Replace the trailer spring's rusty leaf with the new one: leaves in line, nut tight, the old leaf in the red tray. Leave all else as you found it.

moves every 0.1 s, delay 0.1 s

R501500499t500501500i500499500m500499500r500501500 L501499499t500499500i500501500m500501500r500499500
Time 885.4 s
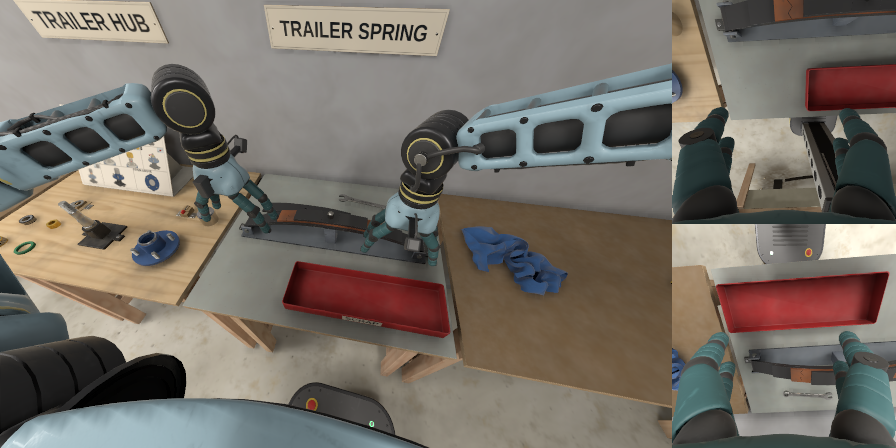C550 R530591311500600500403500523112t519434631i519566631m481566631r481434631e580503262 L449583323500600500597500477112t519566631i519434631m481434631r481566631e386540281

R500501498500495500500t500512500i500488500m500488500r500512500 L501501498500506500500t500488500i500512500m500512500r500488500
R499502497500487500500 L503505497500515500500
R497504495500473500500t500511500i500489500m500489500r500511500 L504510496500528500500t500489500i500511500m500511500r500489500
R495507494500459500500t500511499i500490499m500490499r500510499 L506514496501541500500t500489500i500511500m500511500r500489500
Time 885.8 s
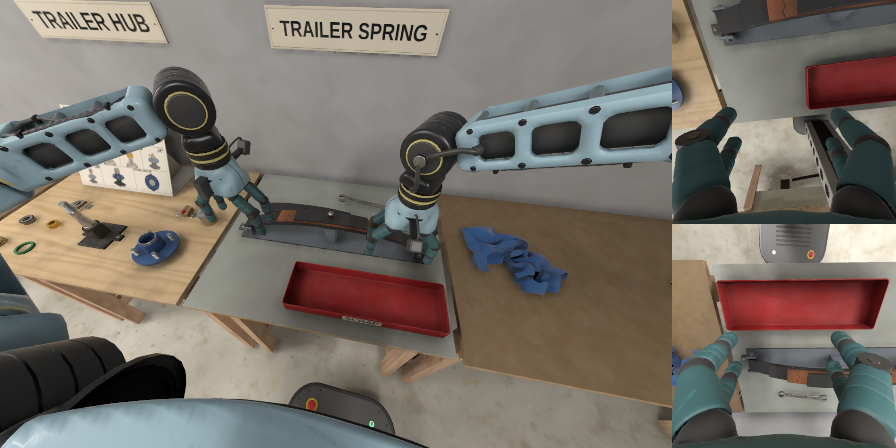C550 R530591310500600500401500513095t519445631i519556632m481556632r481444632e580504262 L449584323500600500594500467095t519555631i519444631m481444631r481556631e386541281

R493510493500447500500t500511500i500489500m500490500r500511500 L507517495501551500500t500489500i500511500m500511500r500489500
R492511492500440501500t500511500i500489500m500489500r500511500 L508520494500558500500t500489500i500511500m500511500r500489500
R491512491500435501500t500512500i500489500m500489500r500511500 L508521494500561500500t500490500i500511500m500511500r500489500e502502503
R491512491500433501500t500512500i500489500m500489500r500511500 L508521494500561500500t500496500i500504500m500504500r500496500
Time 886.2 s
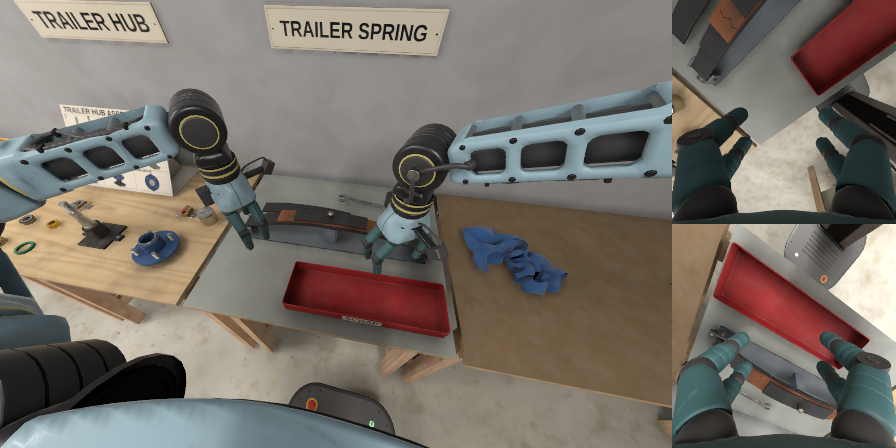C550 R527595308500600500413500451070t519458631i519544631m481544631r481456631e583508265 L452590322500600500558500418070t519542631i519456631m481456631r481544631e386542282

R491512491501433500500t500512500i500489500m500489500r500511500 L507519494501556500500t500496500i500504500m500504500r500496500
R491512491501433500500t500512500i500488500m500488500r500512500 L506516494500549500500t500499500i500501500m500501500r500499500
R490512491500433500500t500512500i500488500m500488500r500512500e501516510 L505512496500537500500t500494499i500509499m500509499r500491499
R490512491500432500500t500505500i500488500m500488500r500512500e500516510 L504508497500526500500t500499500i500503500m500503500r500497500
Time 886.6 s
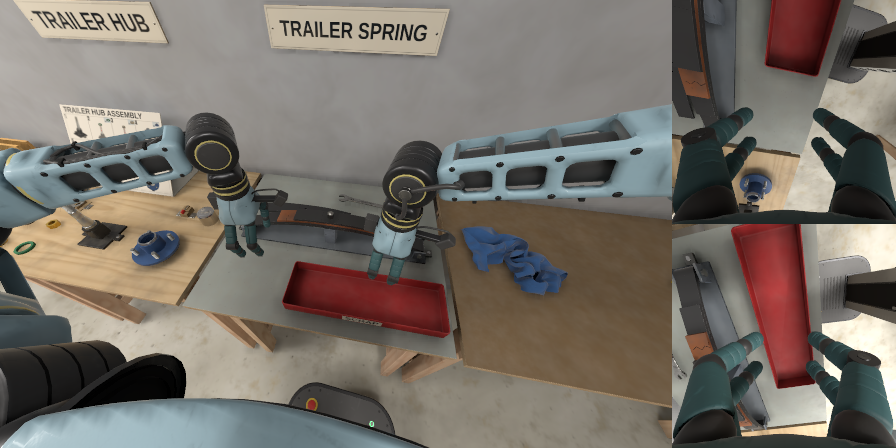C550 R523599305500600500476500403042t519473631i519531632m481531632r481469632e585515269 L454597320500600500495500400062t519538631i519460632m481460632r481540631e387543283

R491512491500432500500t500505500i500494500m500494500r500506500e500516510 L503504498500515500500t500494499i500509499m500509499r500491499
R491512491500432501500i500494500m500494500r500506500e501517509 Lt500502500i500499500m500499500r500501500
R491512491500434501500t500505499i500495499m500495499r500505499
R491511492500437501500t500508498i500489497m500489497r500511497
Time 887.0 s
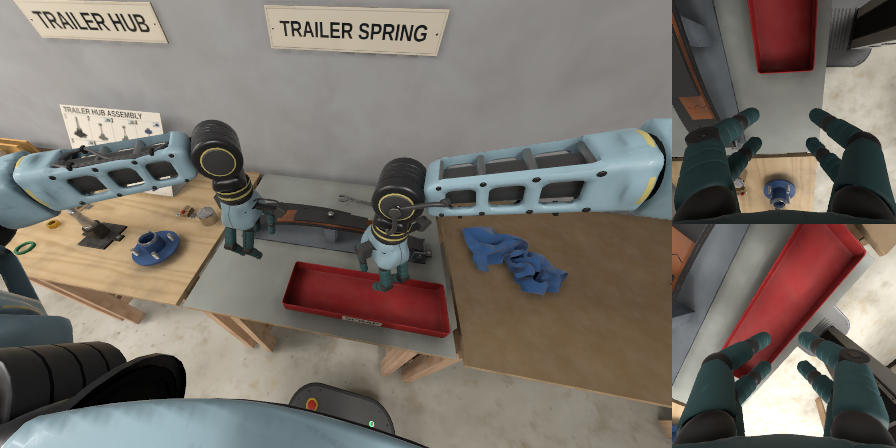C550 R520604303500600499556499417027t519479631i519522632m481522632r481478632e585521273 L455599320500600500477500403053t519535631i519466631m481466631r481534631e387544284

R493509493500446500500t500500499i500499500m500499500r500501500
R495507494500458500500t500498500
R497505495500471500500t500496501
R498503496501482501500
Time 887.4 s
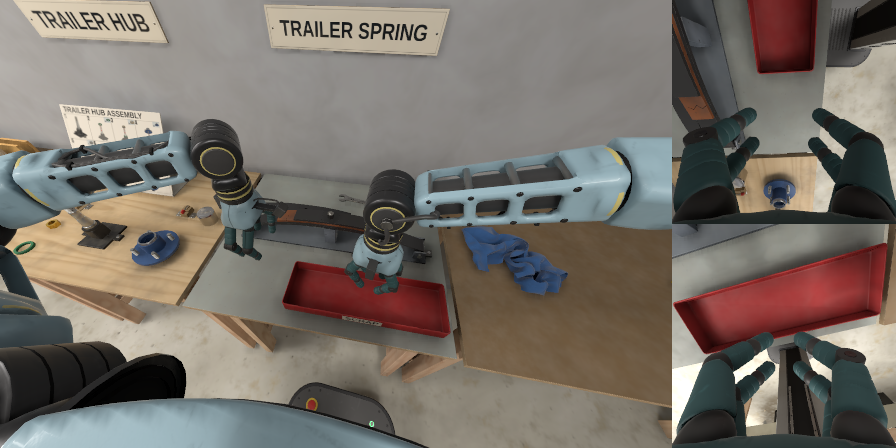C550 R517607301501600499594499465021t519481630i519519631m481519631r481481631e585526275 L455599320500600500477500403057t519537631i519464631m481464631r481536631e387544284

R499502497501490501500i500501500r500499500
hold
R501500499500498500500
hold
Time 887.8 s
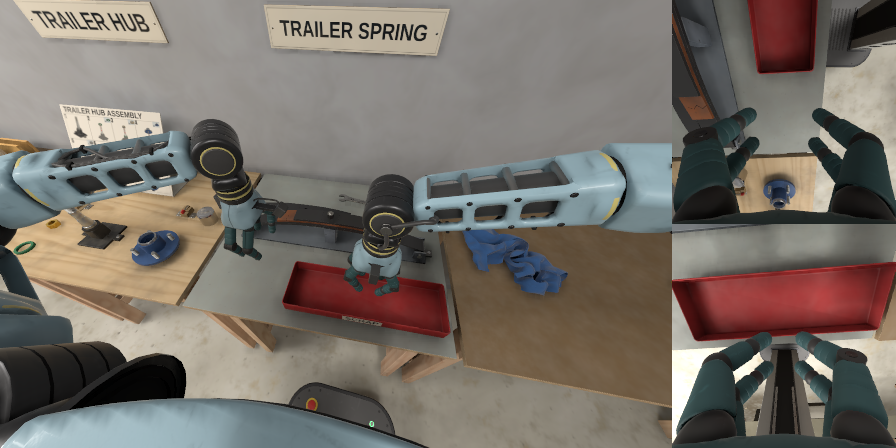C550 R517608300500600500597500477024t519480631i519520631m481520631r481480631e585527276 L455599320500600500477500403057t519537631i519464631m481464631r481537631e387544284

hold
R500499499
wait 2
L501499497
hold
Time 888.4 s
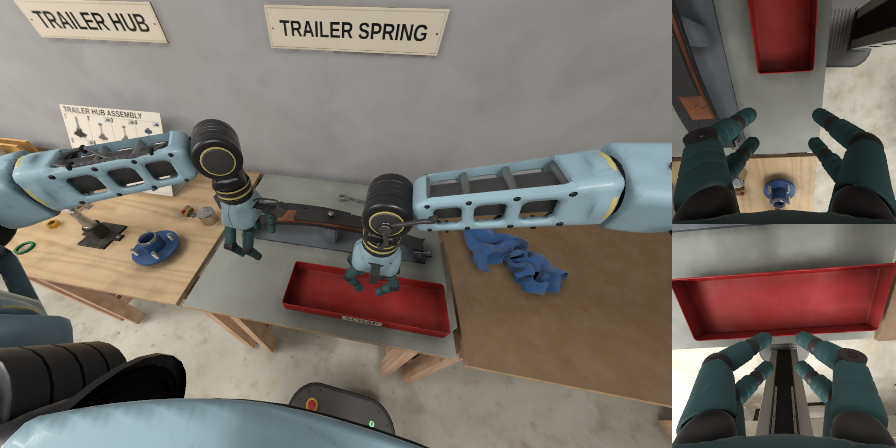C550 R516608300500600500598500478024t519480631i519520631m481520631r481480631e585527276 L455599320500600500477500403057t519537631i519464631m481464631r481537631e387544284

hold
hold
hold
B503502501
B511507502
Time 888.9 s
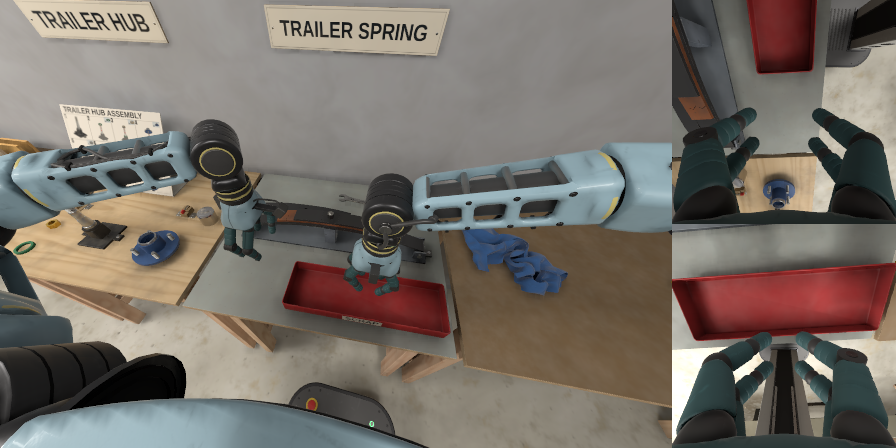C550 R516608300500600500598500478024t519480631i519520631m481520631r481480631e585527276 L455599319500600500477500403057t519537631i519464631m481464631r481537631e387544284

B523513504
B533519506
B542525508
B548529509
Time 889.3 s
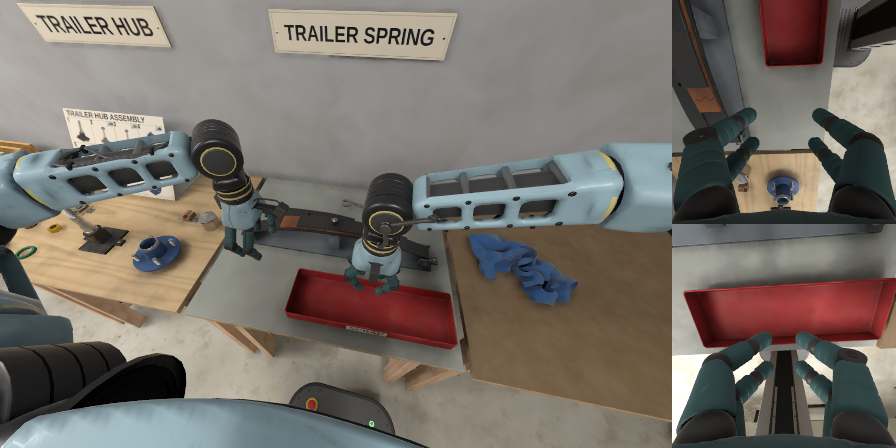C550 R516608301500600500597500478024t519480631i519520631m481520631r481480631e584527278 L455598320500600500477500403057t519537631i519464631m481464631r481537631e387544286

B551530510
B551530510
B549529509
B544526508
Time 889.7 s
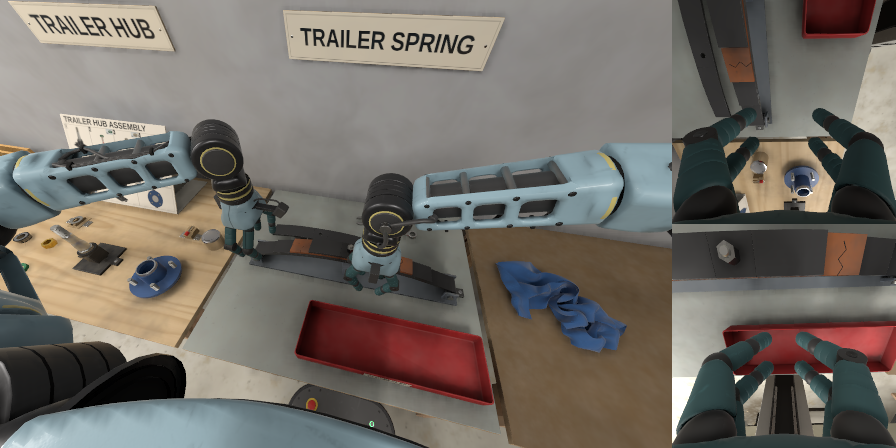C550 R517608300500600500598500478024t519480631i519520631m481520631r481480631e585527276 L455599319500600500477500403057t519537631i519464631m481464631r481537631e387544283

B537522507
B528517505
B517510503
hold
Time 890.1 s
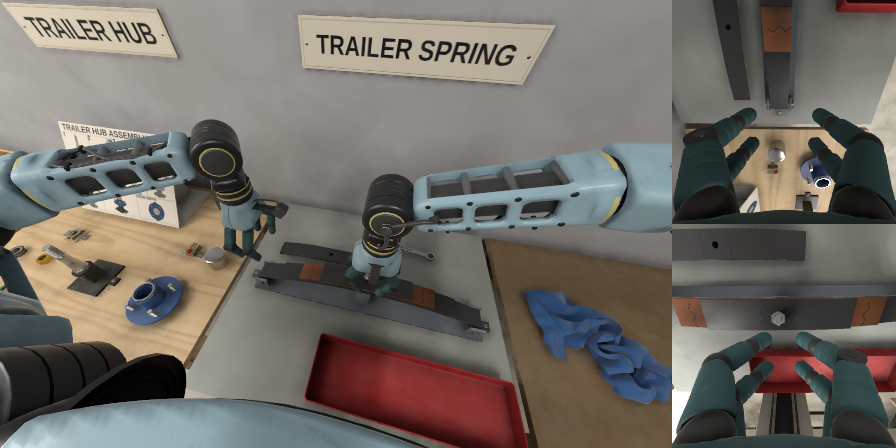C550 R517608299500600499598500478024t519480631i519520631m481520631r481480631e585527274 L455599319500600500477500403057t519537631i519464631m481464631r481537631e388544282

hold
hold
hold
hold
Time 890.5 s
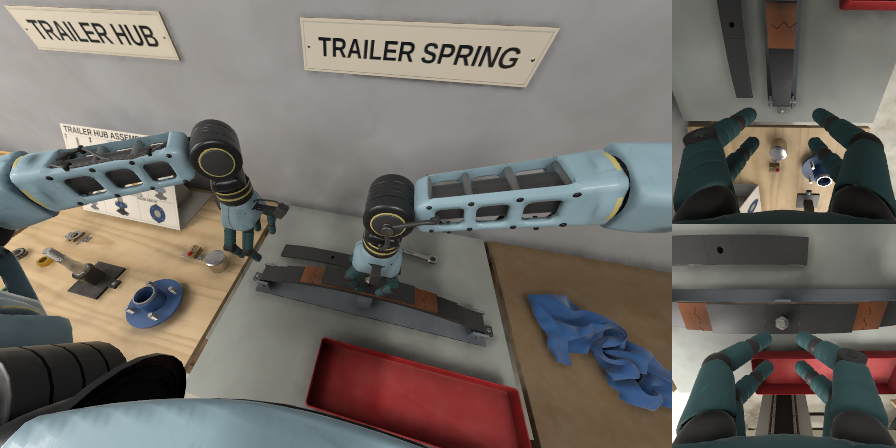C550 R517607300500600500598500478024t519480631i519520631m481520631r481480631e585527276 L455598319500600500477500403057t519537631i519464631m481464631r481537631e387544284

hold
hold
hold
hold
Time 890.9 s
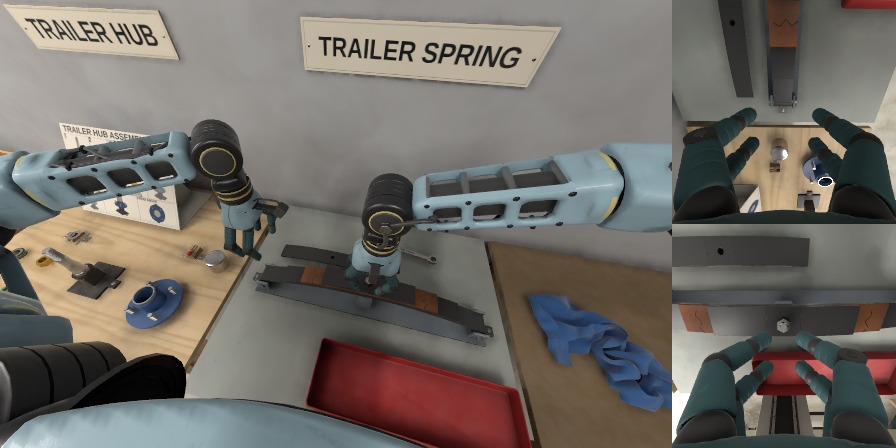C550 R517608300500600500598500478024t519480631i519520631m481520631r481480631e585527276 L455599319500600500477500403057t519537631i519464631m481464631r481537631e387544283

hold
hold
R498503501500520500500
R495507502500539500500
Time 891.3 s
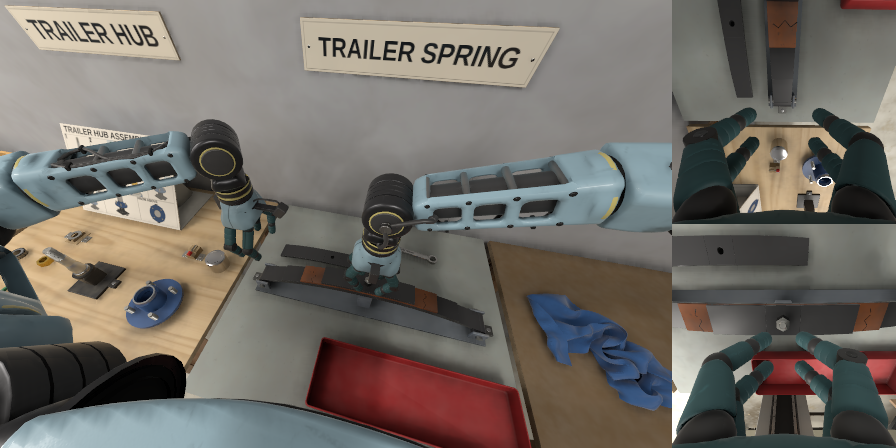C550 R516608300500600500598500478024t519480631i519520631m481520631r481480631e584527276 L455599319500600500477500403057t519537631i519464631m481464631r481537631e387544284

R493510504501555500500
R493512506501559500500
R494513508501557500500e485498505
R496515507500551500500e486499505
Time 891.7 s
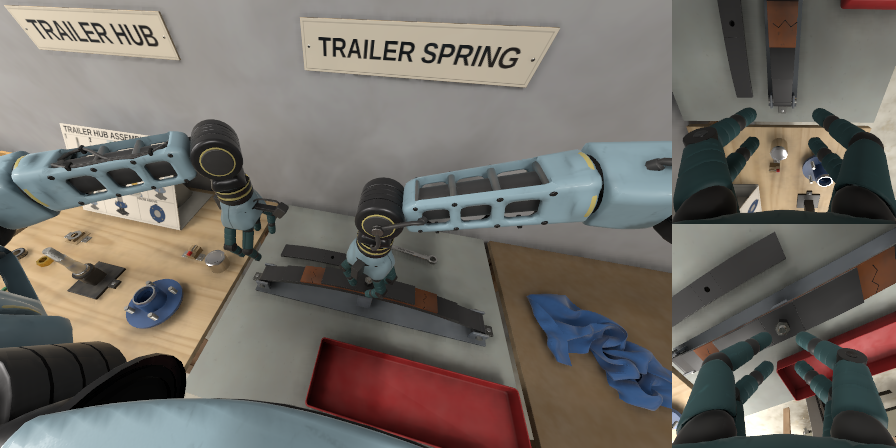C550 R514611302500600500571500430024t519480631i519520631m481520631r481480631e581527277 L455599319500600500477500403057t519537631i519464631m481464631r481537631e387544284

R498516505500536501500
R500517502500521501500t500505500i500495500m500494500r500505500
R501512500
Rt500505500i500495500m500494500r500505500
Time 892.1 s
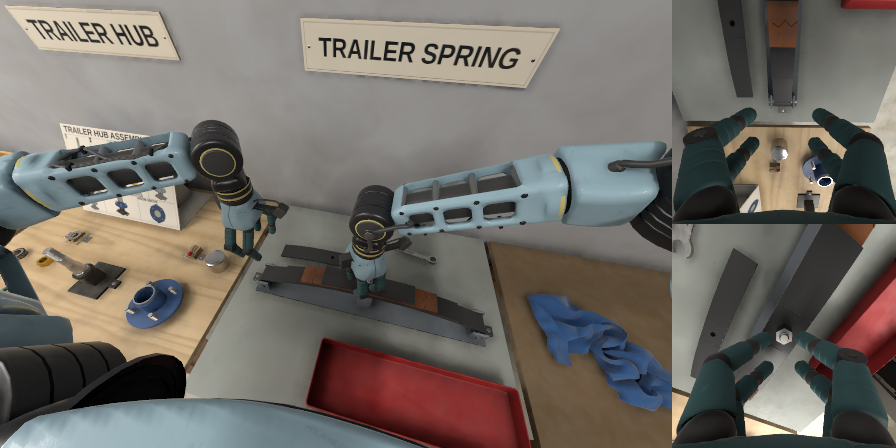C550 R513616304500600500532500405024t519480631i519520631m481520631r481480631e577527279 L455599319500600500477500403057t519537631i519464631m481464631r481537631e387544283

Rt500502500i500496499m500496499r500504499
Rt500506498i500490496m500490496r500510496
Rt500510496i500484494m500485494r500515494
Ri500486494
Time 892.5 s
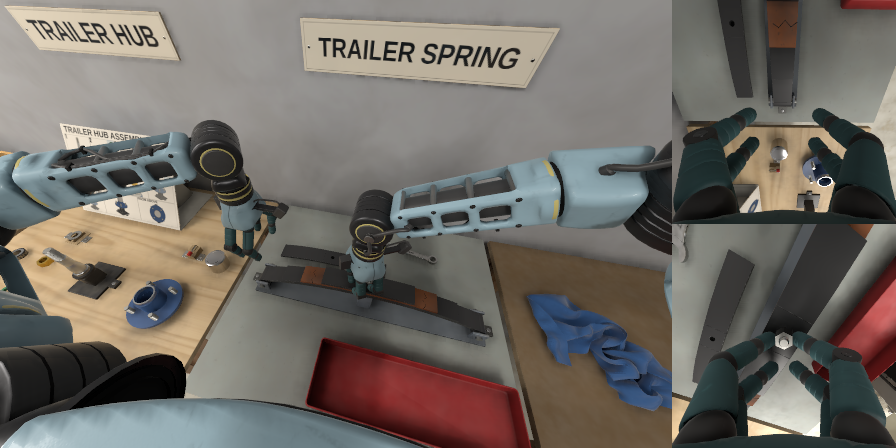C550 R513618304500600500527500404014t519485631i519515631m481512630r481487630e577528279 L455599319500600500477500403057t519537631i519464631m481464631r481537631e387544283

Ri500486495m500493497r500507497
Rt500508497i500488495m500496498r500504498
Rt500507498i500489496m500497499r500503499
Rt500506498i500490496m500498499r500502499
Ri500491497r500502500
Rm500499499
Rt500505499r500501500
R501499498i500492498m500499500
Ri500493498m500499500r500500499
R501499498t500504498i500494498m500500501r500499500
Ri500495499m500502501r500498501
Rt500503499i500496499r500497501
Rr500498501
Rt500504499i500495498r500499500
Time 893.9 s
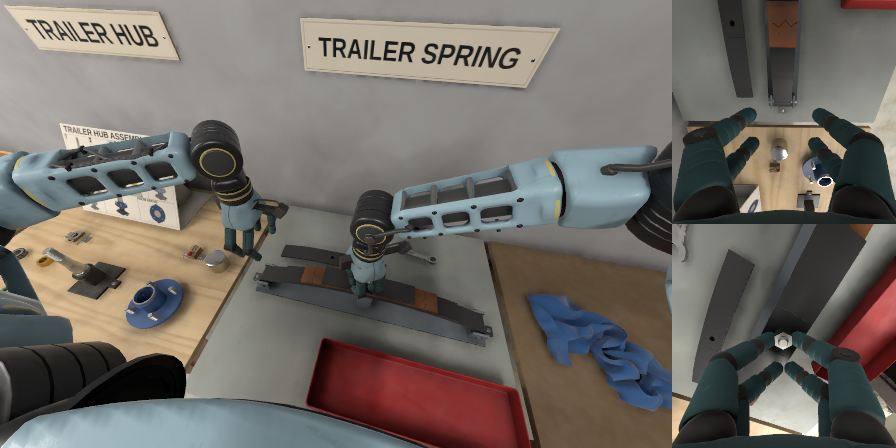C550 R513618304500600500528500404013t519485631i519514631m481508629r481491629e577528279 L455599319500600500477500403057t519537631i519464631m481464631r481537631e387544283

R502499496500488500500m500500499r500501500
R503499493500465500500
R506499491500445500500
R508499490501434500500
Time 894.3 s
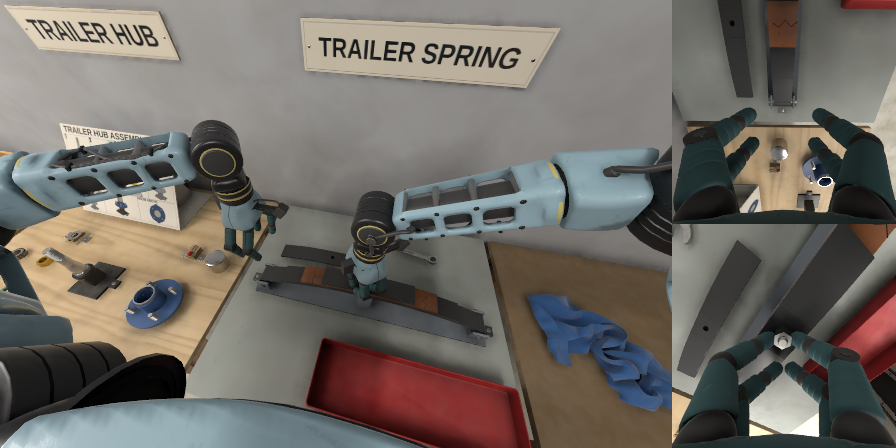C550 R513618303500600500542500409013t519484631i519514631m481508629r481491629e578529279 L455599319500600500477500403057t519537631i519464631m481464631r481537631e387544283

R510499491501431500500t500505498m500499500
R511499493500430500500i500495498e512506497
R511499496500430500500e510505497
R512499498500431500500r500501499
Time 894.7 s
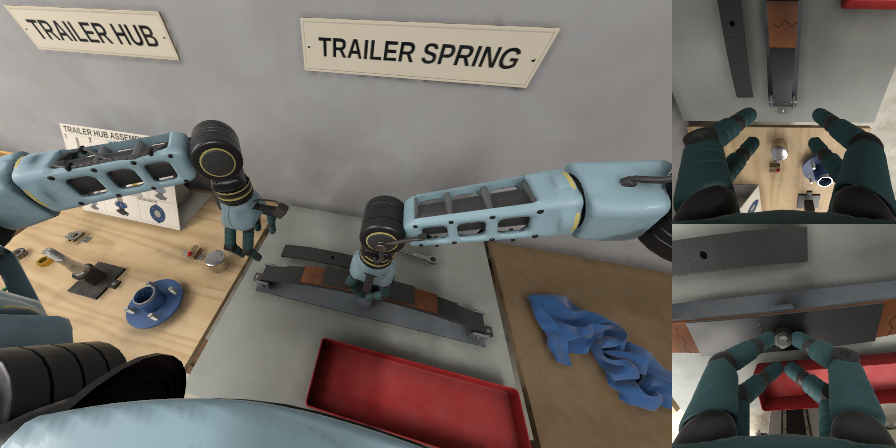C550 R517618301500600500598500479013t519485631i519514631m481508629r481491629e583531278 L455599319500600500477500403057t519537631i519464631m481464631r481537631e387544283

R511499500500431500500i500494498
R511499503500431500500m500499500
R510499505500430500500t500506499i500493498r500501500
R509499507500430500500t500506498i500492497m500498499e506508499
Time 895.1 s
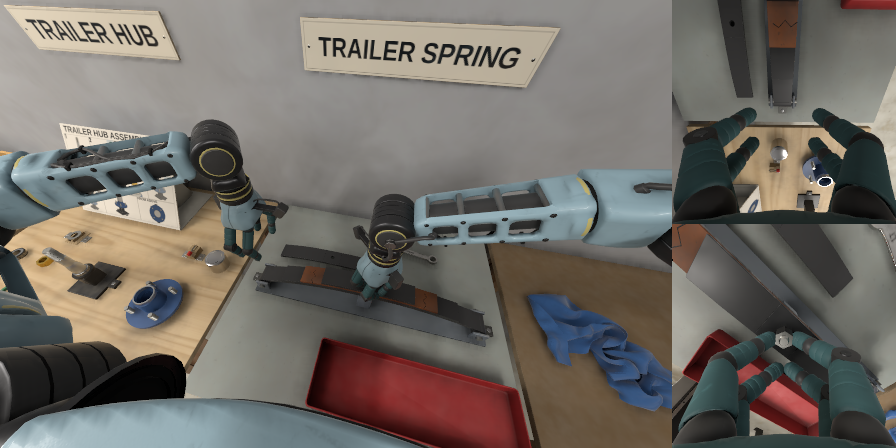C550 R520618302500600500581500559013t519485631i519515631m481507629r481492629e587533277 L455599319500600500477500403057t519537631i519464631m481464631r481537631e387544283

R506500508501430500500e505506499
R504500509501430500500t499504498i500493497m500499500e503506500
R502499510500431500500t499503499i500494498m500502501r500499500e499506502
R500499510500431500500t500502499e497506503
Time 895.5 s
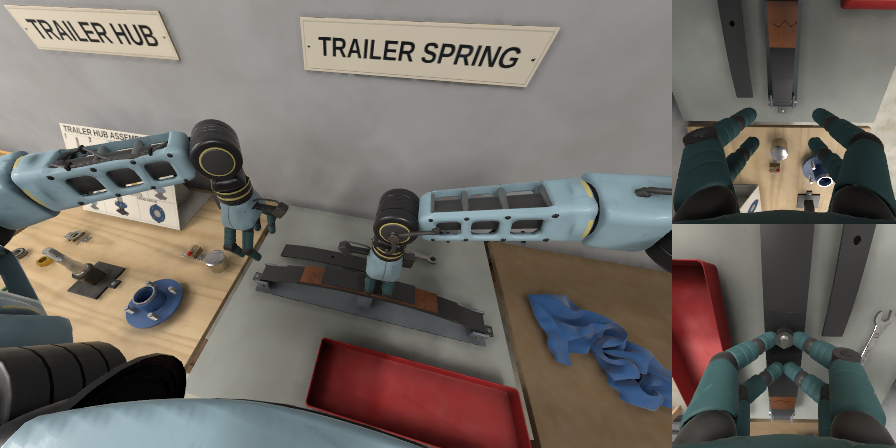C550 R522618305500600500509500600013t519486631i519515631m481507629r481492629e589536277 L455598319500600500477500403057t519537631i519464631m481464631r481537631e387544283

R497499509500430500500
R495499508500430500500t500503499
R497499504500456500500t500502500i500497499
R501500497500503500500t499500500i500499500m500499500
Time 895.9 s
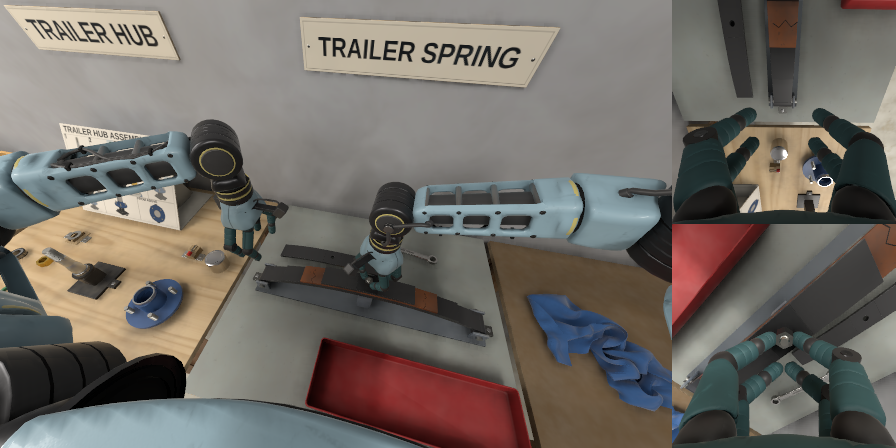C550 R521618308500600500433500574014t519486631i519515631m481508629r481491629e587538278 L455599319500600500477500403057t519537631i519464631m481464631r481537631e387544283

R505500492500545500500t500498500i500502500m500502500r500498500
R506500488500567500500t500496500i500504500m500504500r500496500e505492496
R504499487500573500500t500495500i500505500m500505500r500495500
R501499487501574500500t500497500
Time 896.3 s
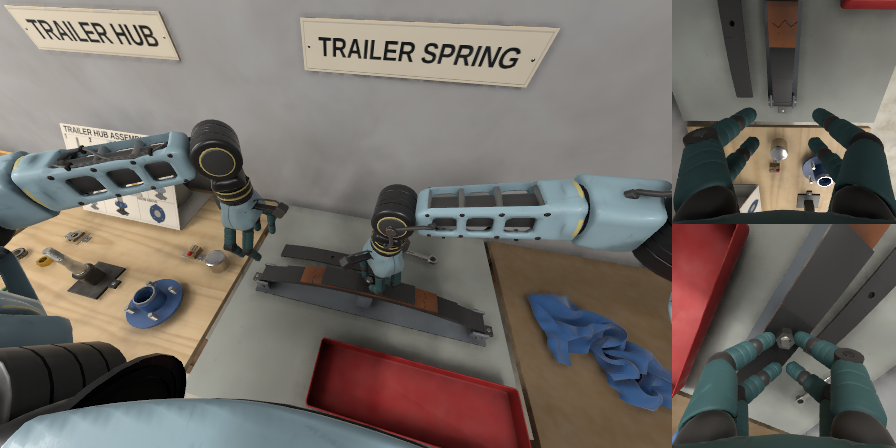C550 R522618306500600500474501597020t519483631i519519632m481511629r481489629e588538278 L455599319500600500477500403057t519537631i519464631m481464631r481537631e387544283

R499499488500574500500
R496500489500574500500i500500499m500505501r500496501e496492500
R494500490500574500500m500506501r500495501
R492499491500574500500i500499500r500495502
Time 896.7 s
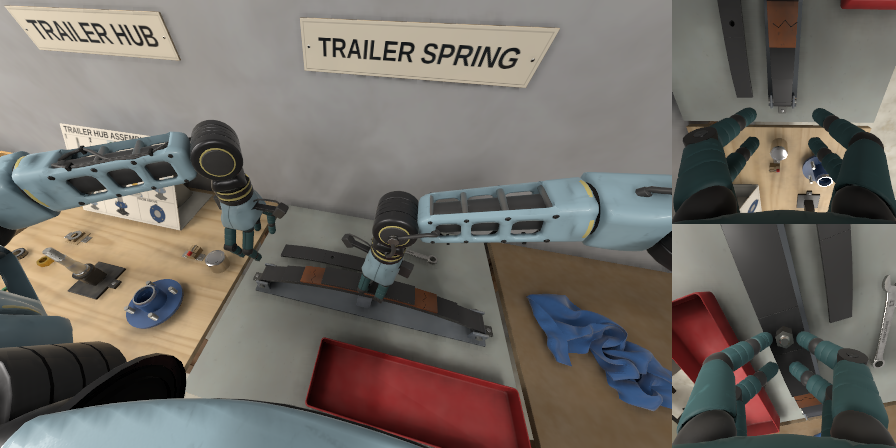C550 R521618303500600500560500580024t518481631i519521631m481515630r481485629e588535277 L455599319500600500477500403057t519537631i519464631m481464631r481537631e387544283

R490499493500574500500t500499500m500504501
R489499495500574500500e488492503
R489500498500574500500r500498501e485492504
R489500501501573500500r500499500e484492504
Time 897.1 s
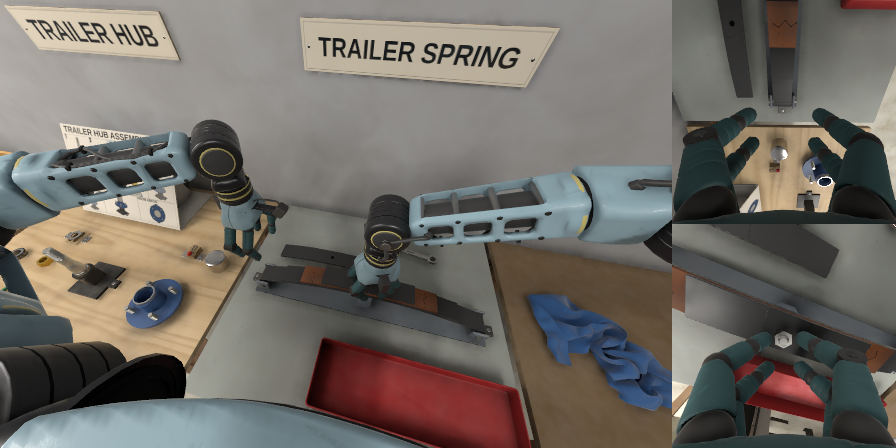C550 R518618301500600500600500503024t518480631i519520631m481519631r481481631e585532278 L455599319500600500477500403057t519537631i519464631m481464631r481537631e387544284

R490500504501574500500e486491503
R492499506500574500500
R493499507500574500500
R496499509500574500500
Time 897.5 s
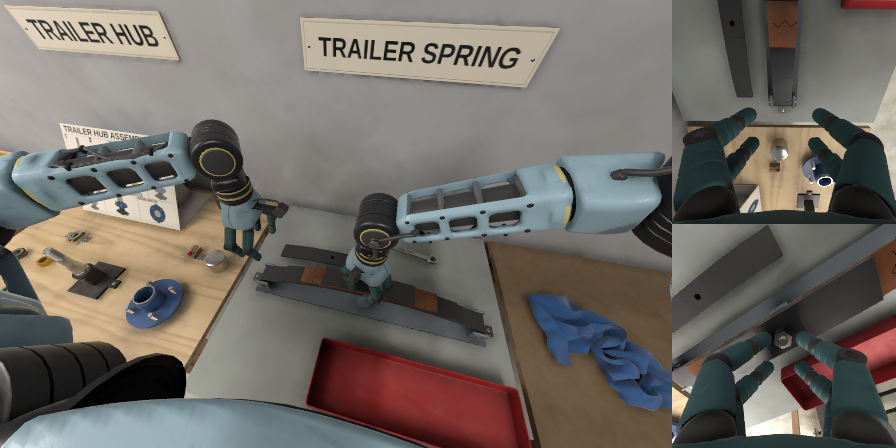C550 R514618302500600500564500424024t518480631i519520631m481519631r481480631e579529279 L455599319500600500477500403057t519537631i519464631m481464631r481537631e387544284

R498500510500574500500
R500500511501574500500e489491500
R503499510501573500500e489489499
R505499509500573500500e491489498
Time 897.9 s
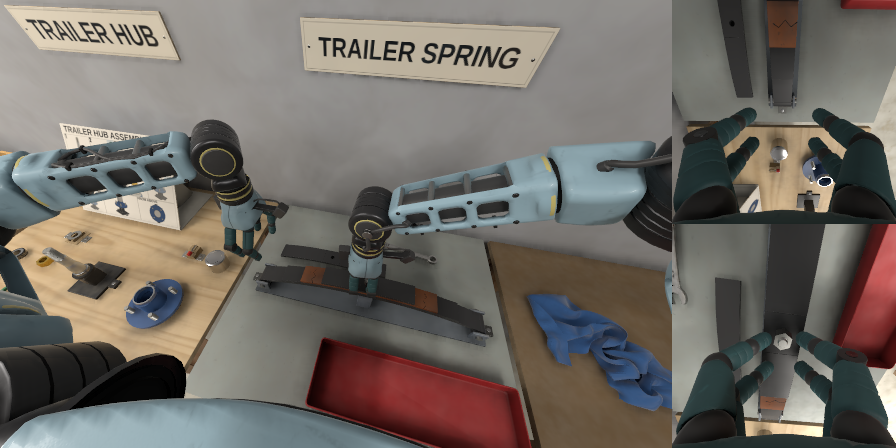C550 R513618306500600500480500402024t518480631i519520631m481519631r481480631e575527279 L455599319500600500477500403057t519537631i519464631m481464631r481537631e387544283

R507499508500574500500t500505500i500494500m500496500r500505500e493489497
R509499507500574500500e494488496
R509499504500560500500t500505500i500494500m500496500
R506500501500536500500t500502499i500496498m500498499r500503499
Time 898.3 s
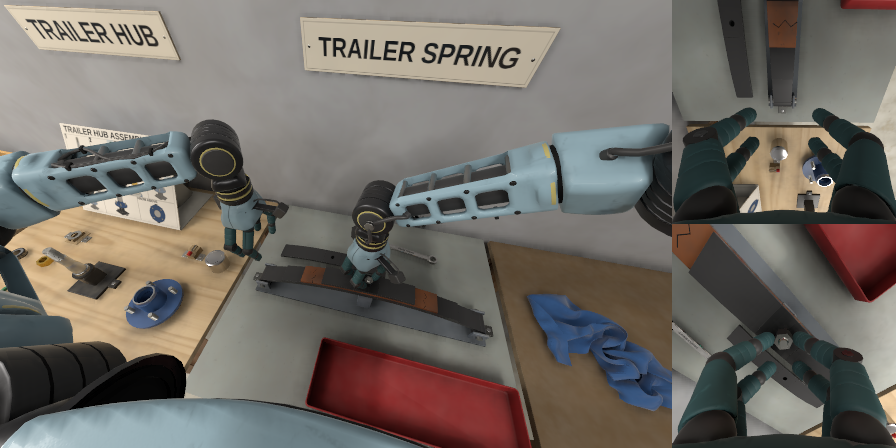C550 R516618309500600500411500454017t518483631i519516632m481517631r481484631e573523278 L455599319500600500477500403057t519537631i519464631m481464631r481537631e387544283

Rt500507497i500488495m500490496r500510496
Rt500511495i500481491m500483492r500517492
R501499499t500512495i500480491m500483492r500517492
R501499499501500500500t500513495i500479490m500487494r500513494
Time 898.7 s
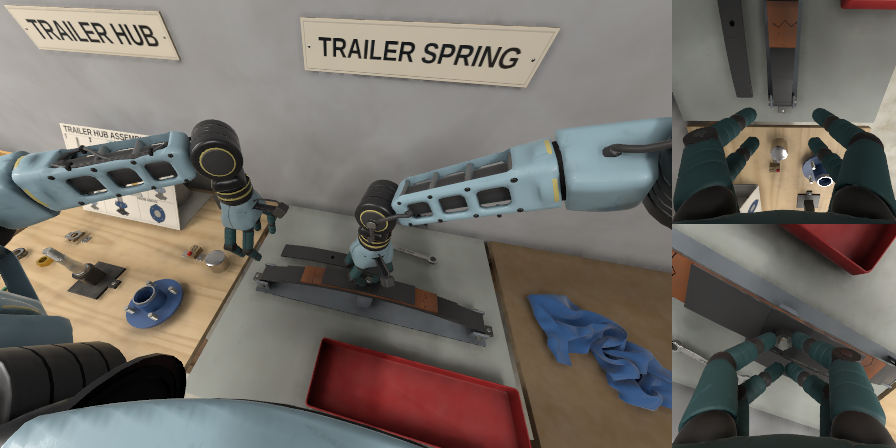C550 R516618310500600499403500474012t518486630i519514630m481506627r481494627e572521277 L455599319500600500477500403057t519537631i519464631m481464631r481537631e387544283

Ri500480491m500490496r500510496
Rt500512496m500491496r500509496
Rt500511496i500481492r500508496
R499499498500486500500t500510497i500483493m500493497r500507497
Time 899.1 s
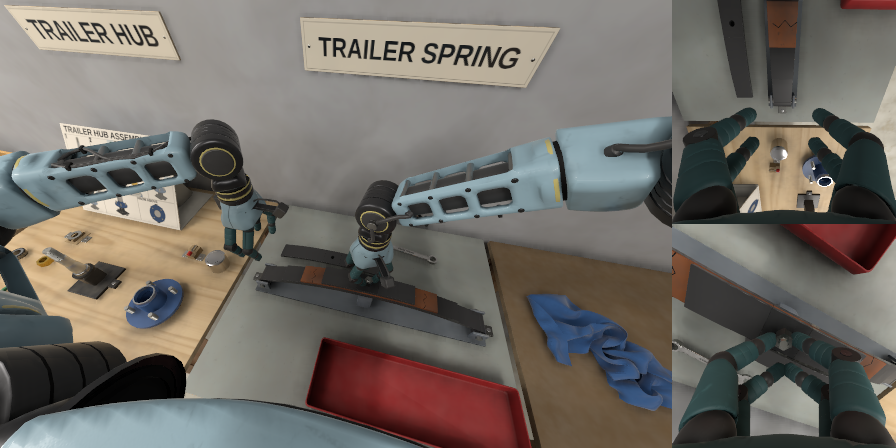C550 R516618310500600500403500474012t518486630i519514631m481506627r481495627e572521277 L455599319500600500477500403057t519537631i519464631m481464631r481537631e387544284

R495499496500463500500t500509496i500484493m500494497r500506497
R493499494500441500500t500508497i500485494m500495498r500505498
R492499491500430500500i500486494m500496498r500504498
R494499489500427500500t500507498i500487495m500497499r500503499
